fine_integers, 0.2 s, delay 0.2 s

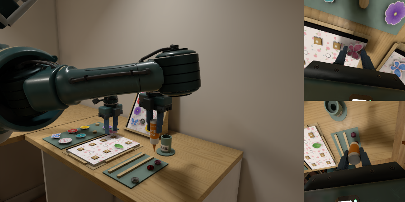R 434 -267 148, 1 0 -100, -1 -100 0, 30. L 506 47 42, -1 0 -100, 100 4 -1, 40. Base. Camera -149 -717 419, 76 61 -23, 63 -78 2
43391,-26730,14838,-31398,102,-119,3036,50643,4735,4199,-21733,-22629,65,4031,0,0,0

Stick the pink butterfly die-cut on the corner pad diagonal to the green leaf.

43385,-26711,14868,-31384,106,-109,2541,50784,3388,3299,-22377,-22111,30,3737,-20,-6,0
